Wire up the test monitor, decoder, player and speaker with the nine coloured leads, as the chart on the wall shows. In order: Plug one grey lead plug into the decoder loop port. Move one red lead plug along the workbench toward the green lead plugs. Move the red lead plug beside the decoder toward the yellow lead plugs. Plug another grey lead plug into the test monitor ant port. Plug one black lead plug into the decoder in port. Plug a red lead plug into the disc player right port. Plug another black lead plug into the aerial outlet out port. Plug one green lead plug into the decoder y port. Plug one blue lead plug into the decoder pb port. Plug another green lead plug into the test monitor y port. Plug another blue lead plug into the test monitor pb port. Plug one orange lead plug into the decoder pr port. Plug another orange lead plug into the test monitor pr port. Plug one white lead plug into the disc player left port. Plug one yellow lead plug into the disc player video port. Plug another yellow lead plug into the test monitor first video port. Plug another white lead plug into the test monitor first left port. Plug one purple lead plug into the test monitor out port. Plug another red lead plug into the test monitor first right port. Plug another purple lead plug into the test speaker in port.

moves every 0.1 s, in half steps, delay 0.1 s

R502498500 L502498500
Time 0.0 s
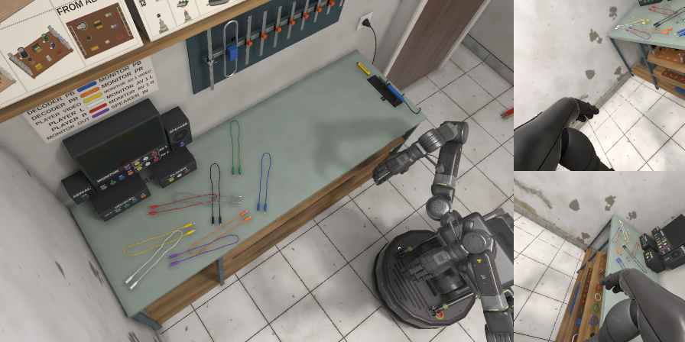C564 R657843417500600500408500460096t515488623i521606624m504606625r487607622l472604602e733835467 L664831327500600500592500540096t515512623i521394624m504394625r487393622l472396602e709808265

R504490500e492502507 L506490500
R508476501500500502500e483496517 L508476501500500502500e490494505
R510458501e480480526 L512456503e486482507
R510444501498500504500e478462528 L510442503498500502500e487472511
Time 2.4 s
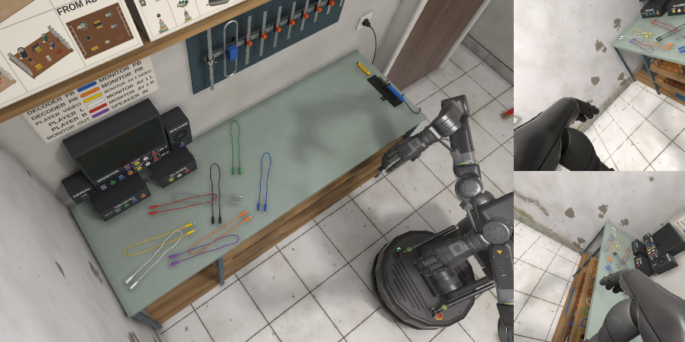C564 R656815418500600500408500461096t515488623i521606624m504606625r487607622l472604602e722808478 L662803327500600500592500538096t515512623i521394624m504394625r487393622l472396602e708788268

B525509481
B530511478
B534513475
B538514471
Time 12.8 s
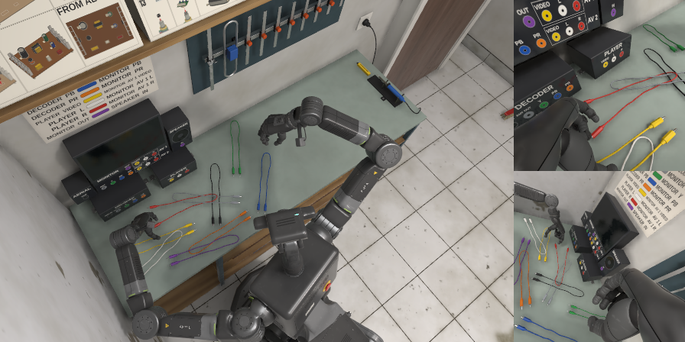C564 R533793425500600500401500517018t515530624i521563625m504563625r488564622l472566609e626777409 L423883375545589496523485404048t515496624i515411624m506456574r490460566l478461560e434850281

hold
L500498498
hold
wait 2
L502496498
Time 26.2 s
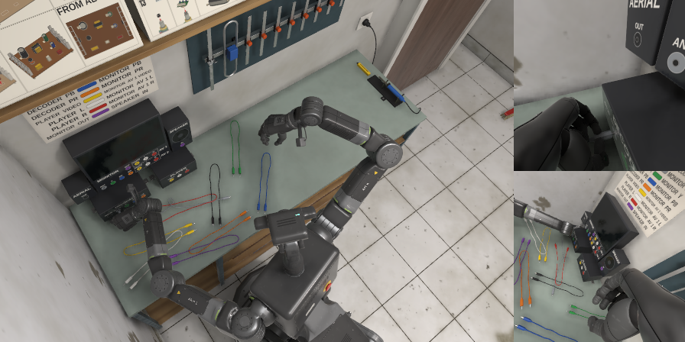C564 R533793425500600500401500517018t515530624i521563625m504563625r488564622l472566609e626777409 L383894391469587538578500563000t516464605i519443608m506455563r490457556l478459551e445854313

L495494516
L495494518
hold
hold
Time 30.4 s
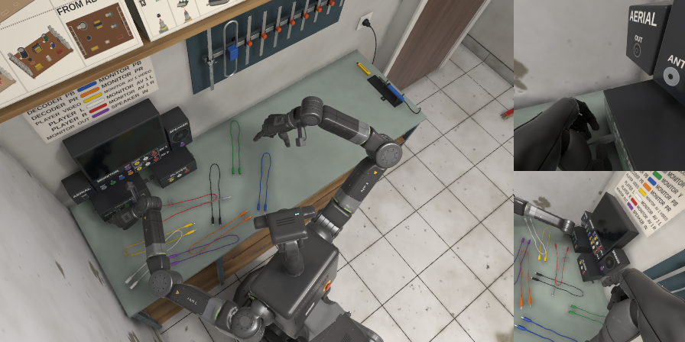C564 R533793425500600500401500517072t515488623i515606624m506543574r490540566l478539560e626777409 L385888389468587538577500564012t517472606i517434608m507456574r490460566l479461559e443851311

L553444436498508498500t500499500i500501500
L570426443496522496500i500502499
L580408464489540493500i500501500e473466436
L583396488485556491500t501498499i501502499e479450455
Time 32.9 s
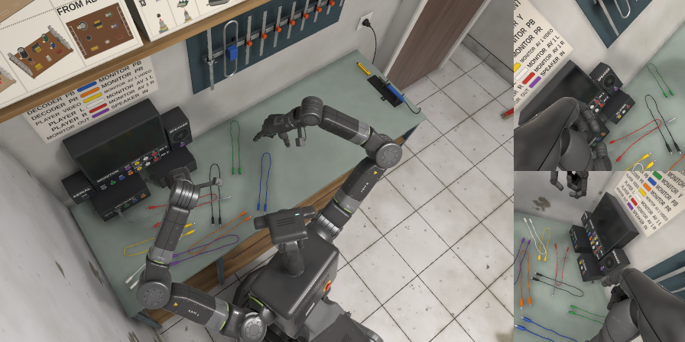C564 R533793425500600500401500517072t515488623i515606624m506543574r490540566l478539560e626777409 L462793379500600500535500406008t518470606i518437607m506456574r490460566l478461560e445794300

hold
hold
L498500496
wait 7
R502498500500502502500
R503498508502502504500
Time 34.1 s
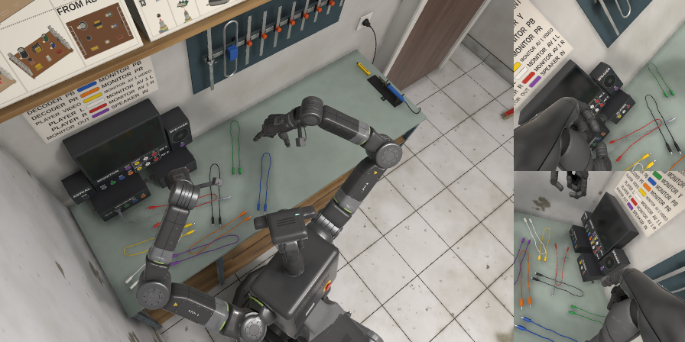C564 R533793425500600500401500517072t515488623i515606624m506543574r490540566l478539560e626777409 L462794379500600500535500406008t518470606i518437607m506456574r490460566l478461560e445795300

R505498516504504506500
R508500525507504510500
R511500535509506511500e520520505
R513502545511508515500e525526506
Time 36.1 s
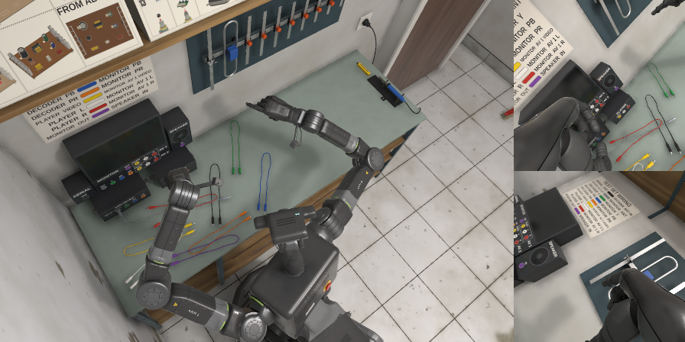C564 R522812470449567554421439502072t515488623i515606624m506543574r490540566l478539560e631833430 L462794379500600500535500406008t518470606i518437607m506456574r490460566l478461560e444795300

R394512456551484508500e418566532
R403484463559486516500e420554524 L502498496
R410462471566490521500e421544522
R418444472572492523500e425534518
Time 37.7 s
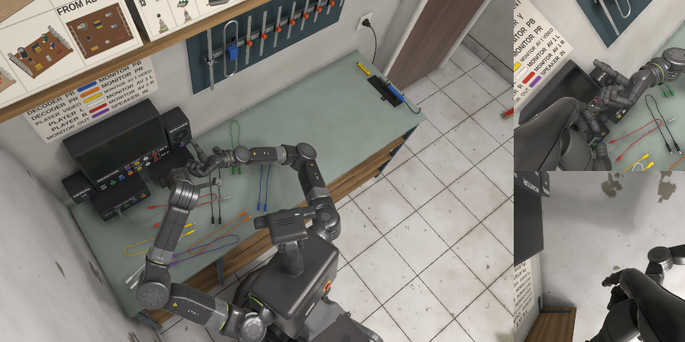C564 R456793404437423500450542424072t515488623i515606624m506543574r490541566l478539560e569849440 L462794379500600500535500406008t518470606i518437607m506456574r490460566l478461560e445794300

R456586361605482508500e431466485
R461598377603482506500e433462483
R464606394603482506500e434460479
R468612414601484505500e438460476
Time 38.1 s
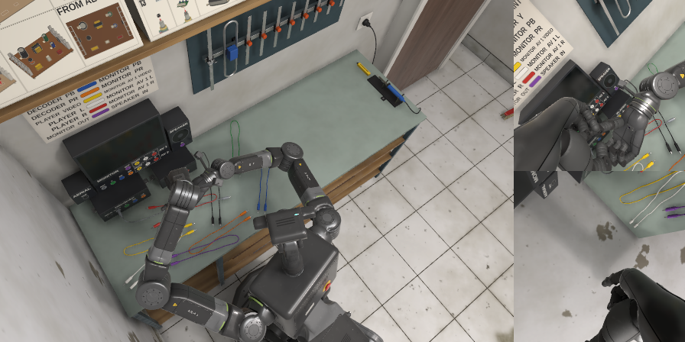C564 R447810374445440442452580463072t515488623i515606623m506543574r490541566l478539560e555843437 L462794378500600500535500406008t518470606i518437607m506456574r490460566l478461560e445794300

R471612436599486505500e444460474
R473612456596486503500e446460474
R472602478592488503500e450460474
R475592494588490503500e454462471
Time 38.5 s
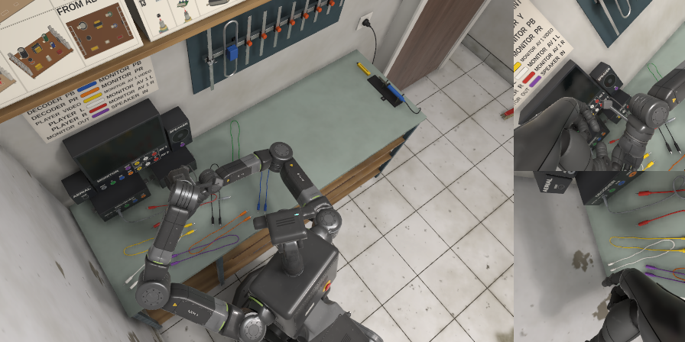C564 R441835359454489412450585515072t515488623i515606623m506543574r490541566l478539560e544836433 L462794378500600500535500406008t518470606i518437607m506456574r490460566l478461560e445794300

R477580510585490504500e458462471
R477568520583492504500e462462471
R478556530576494502500e464468473
R478542534570496503500e468468472
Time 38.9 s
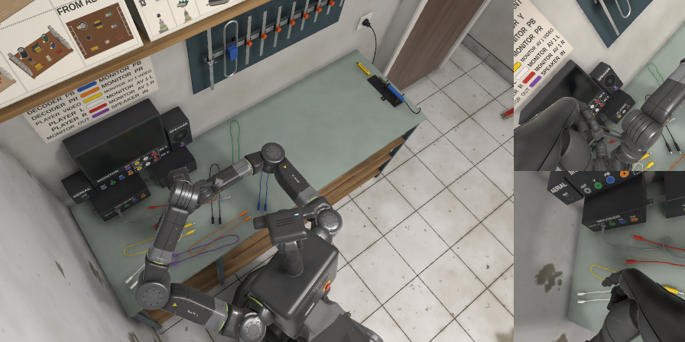C564 R436854361460538417446563555072t515488623i515606623m506543574r490541566l478539560e536829428 L462794378500600500535500406008t518470606i518437607m506456574r490460566l478461560e445794300

R481532538564498503500e472472474 L502498500
R483520535558498504500e476474476
R485512535552498502500e478478478
R486504533546500503500e482478479
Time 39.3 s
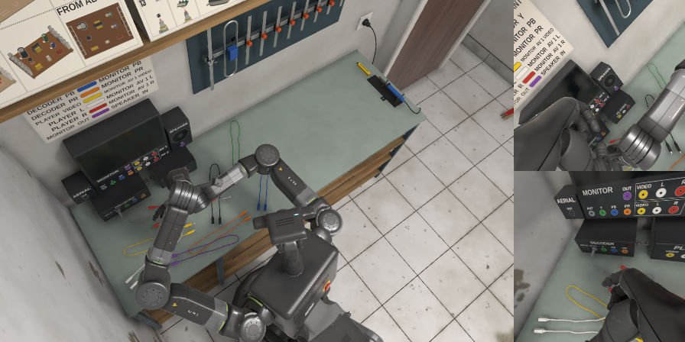C564 R432862369461570440443532576072t515488623i515606623m506543574r490541566l478539560e531823423 L462794378500600500535500406008t518470606i518437607m506456574r490460566l478461560e445794300

R488500529540500503500e485484481
R490496525534500503500e487490485
R493498521526500502500
R495498516520502501500
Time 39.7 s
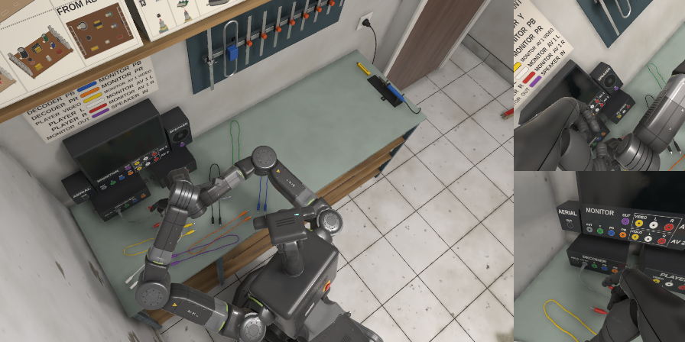C564 R429863376460583462442509581072t515488623i515606623m506543574r490541566l478539560e528819419 L462794378500600500535500406008t518470606i518437607m506456574r490460566l478461560e445794300

R497494510514502501500
R500494504
hold
hold
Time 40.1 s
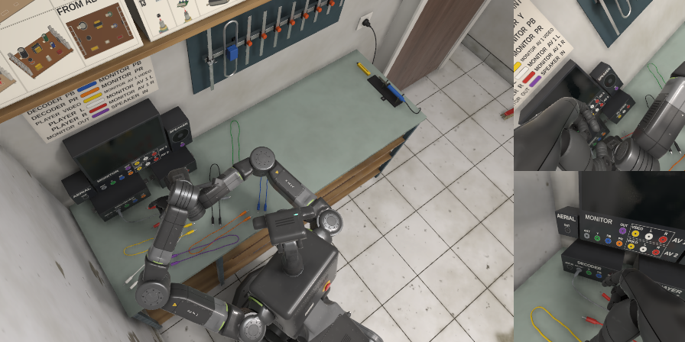C564 R428863378459587472443500582072t515488623i515606623m506543574r490541566l478539560e526818418 L462794378500600500535500406008t518470606i518437607m506456574r490460566l478461560e445794300

hold
hold
hold
R504498500
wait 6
R499516508t500507501i499491502
R493538515t500513501i499485502
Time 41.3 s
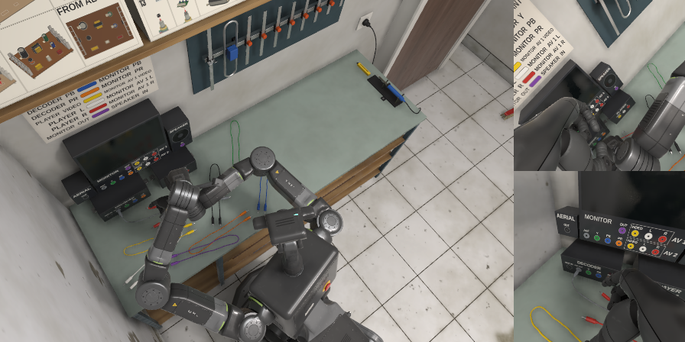C564 R428864379459587471443500582072t515488623i515606623m506543574r490541566l478539560e527818418 L462794378500600500535500406008t518470606i518437607m506456574r490460566l478461560e445794300

R488568523t500514500i500483497
R484584525t500512495i500488492
R486594521t500512488i501490485
R491590517t501512484i501490486
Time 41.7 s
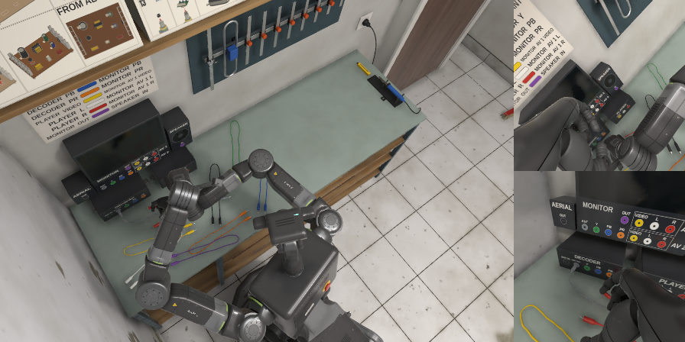C564 R426875382460587471443500582046t515504623i515586621m506543574r490541566l478539560e526825418 L462794378500600500535500406008t518470606i518437607m506456574r490460566l478461560e445794300

R497572508t501510487i502490491
R500554504500500502500t501511493i501490497
R500528502t501510498i501490500
R502510502t501511500i500495500
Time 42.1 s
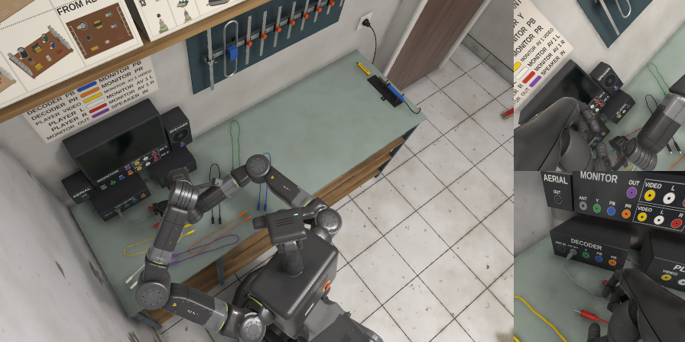C564 R424890385459587471443500582025t516518607i517573608m506543574r490541566l478539560e525834418 L462794378500600500535500406008t518470606i518437607m506456574r490460566l478461560e445794300

R502498500t501508500i501495500
Ri501496500
Rt500495499i501495499r500500499l500500499
Rt500503497i502489495m500500498r500500497l500500498
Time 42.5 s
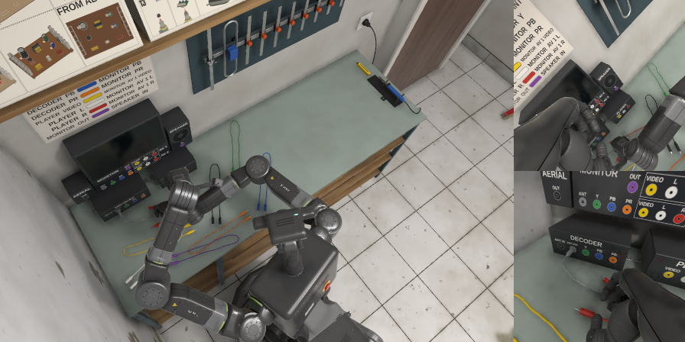C564 R424892385459587471443500582010t517530607i518566608m506543574r490541566l478539560e525835418 L462794378500600500535500406008t518470606i518437607m506456574r490460566l478461560e445794300

Rt500501500i500499500m500501500r500499500l501500500
Rm500500501r500500501
R496506496500498500500t500500501
R487520489
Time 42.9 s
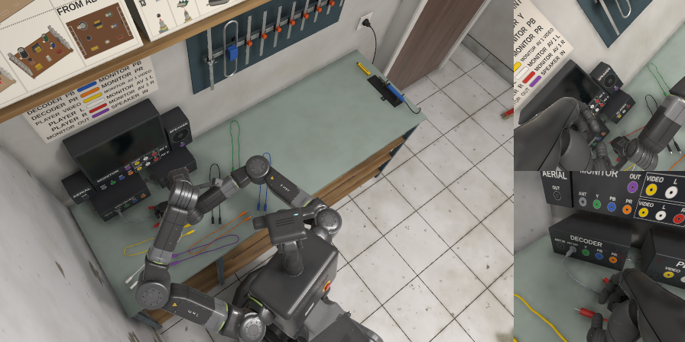C564 R424892385459587471443500582008t517530606i518561607m506544574r490540566l479539559e525835418 L462794378500600500535500406008t518470606i518437607m506456574r490460566l478461560e445794300

R483534485500498500500
R485536487500498500500
R491532493
R496526496
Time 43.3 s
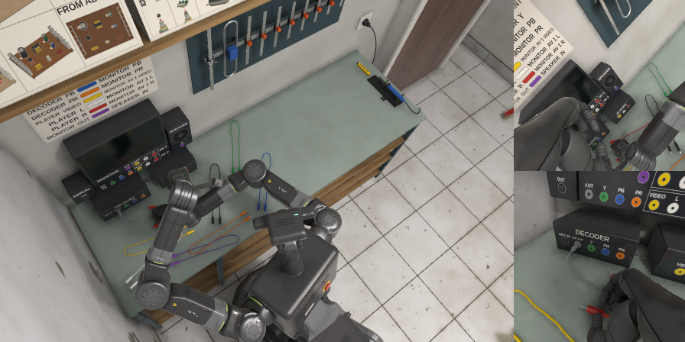C564 R421898383460587471442500581008t517530606i518563608m506543575r490540566l479539560e522838414 L462794378500600500535500406008t518470606i518437607m506456574r490460566l478461560e445794300

R500518498t500505500i500495500
hold
Ri500495500
Rt500502500i501495500
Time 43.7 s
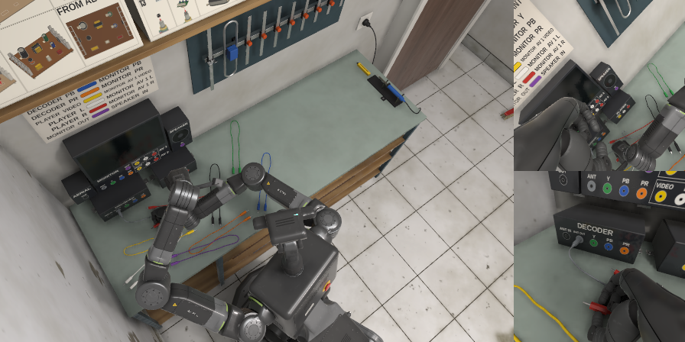C564 R420901382460587471441500581003t518533606i518560608m506543574r490540566l479539560e522841413 L462794378500600500535500406008t518470606i518437607m506456574r490460566l478461560e445794300

Rt500499499i500498499
Rt500503498i501495498m500500498r500500498l500500498
Rt500508496i501492495m500500497r500500497
Rt501509496i502491496m500500497r500500497l500500497
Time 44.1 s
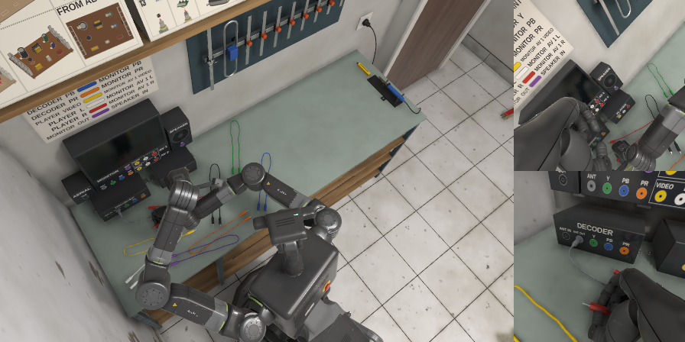C564 R420901382459587471441500581002t518534606i519557607m506543574r490540566l479539559e522841413 L462794378500600500535500406008t518470606i518437607m506456574r490460566l478461560e445794300

R506488500m500500497r500500497
R508468503500502500500m500500497r500500497l501500498
R515434511500506500500t500507497i500493496m500500497r500500497l501501498
R522404520500510500500t500504498i500495498m500500497r500500497l501501498
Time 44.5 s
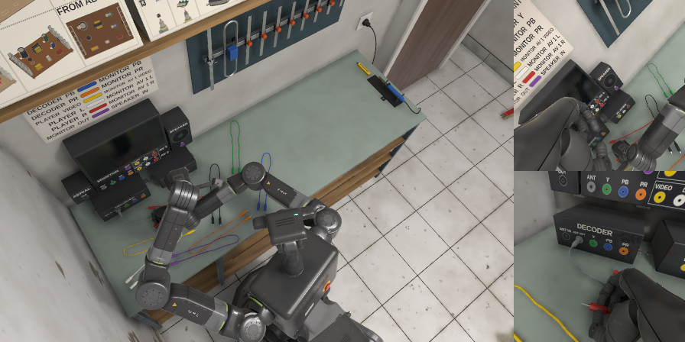C564 R420900382460587471442500581000t518535606i520556608m506543570r490540562l479540556e522839414 L462794378500600500535500406008t518470606i518437607m506456574r490460566l478461560e445794300

R534386532500514500500t500503498i500496498m500500497l500500498
R545378543500520500500t501504498m500500497r500501497l500500498
R560386558500528500500t501505498i501495497m500500497l500500498
R573398571500536500500t500506497i501494496l500501498
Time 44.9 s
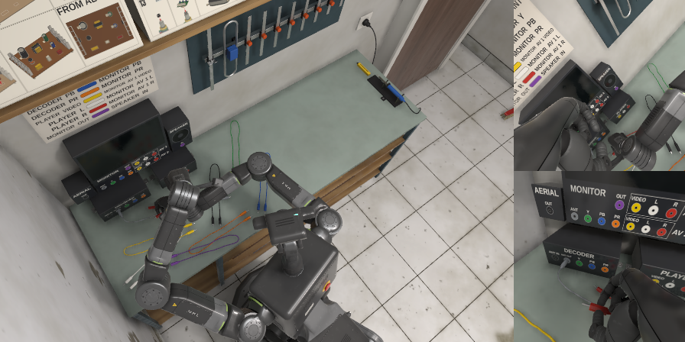C564 R426880388457587475449500586000t518535606i519556608m506543566r490540559l479540553e527828420 L462794378500600500535500406008t518470606i518437607m506456574r490460566l478461560e445794300

R586418584500540500500t500507497i501493496m500501498r499501499
R595436591500544498500t501508496i502492496r499501499
R601456597500548498500t501509496m500501499l500501499
R608470600500550500500i502491495r500501499
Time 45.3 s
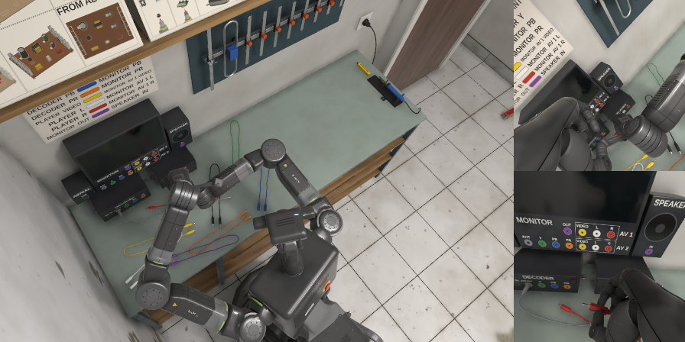C564 R441863404451586487473500596000t517535606i519556607m506544563r490542557l479541552e538818428 L462794378500600500535500406008t518470606i518437607m506456574r490460566l478461560e445794300

R610482600500550500500t501510496e573484537
R612492600500550498500e573488533
R614498598500552498500
R615506596500552498500
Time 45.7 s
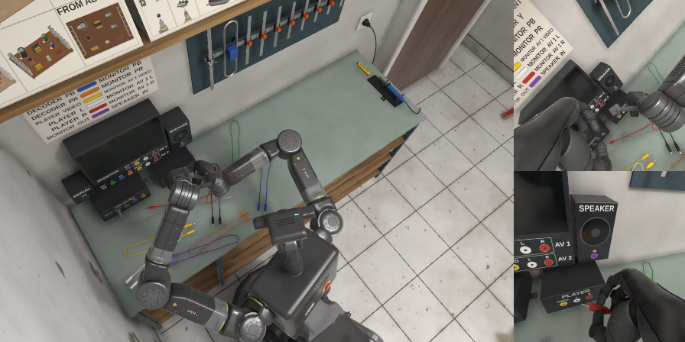C564 R462859424449586503506500600000t518535606i520556608m506545563r490542556l478542551e553814436 L462794379500600500535500406008t518470606i518437607m506456574r490460566l478461560e445794300

R617512594500552498500
R615520590500550498500
R610528584500548498500
R600534577500544498500
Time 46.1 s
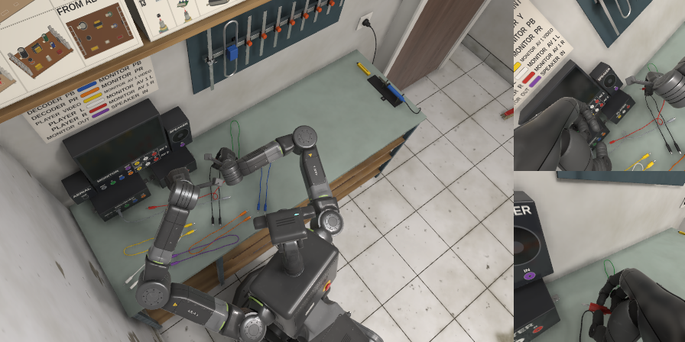C564 R484861443453586519539500592000t518535606i520556608m506545563r490542556l478542551e568816441 L462794379500600500535500406008t518470606i518437607m506456574r490460566l478461560e445794300

R589542568502540500500
R581552562502536500500t501508496i500492496r500501500
R572566555500532500500t501505497i500494497
R564578551500530498500t500504498i500495498e528530504
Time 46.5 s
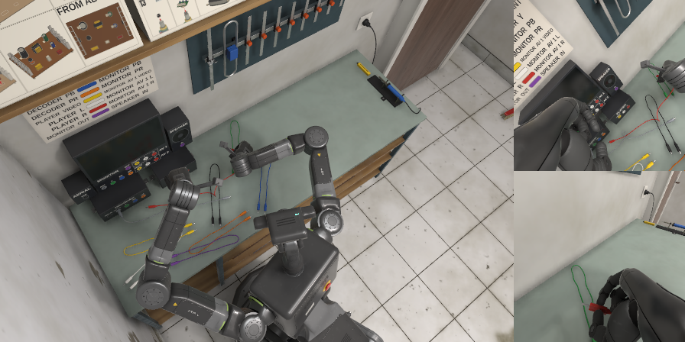C564 R503869457460586531562500578000t518535606i519556608m506545563r490543556l478542551e580821443 L462794379500600500535500406008t518470606i518437607m506456574r490460566l478461560e445794300

R558586546500526498500
R551588542502524500500
R547586535500520500500
R536574527500516500500i501495497
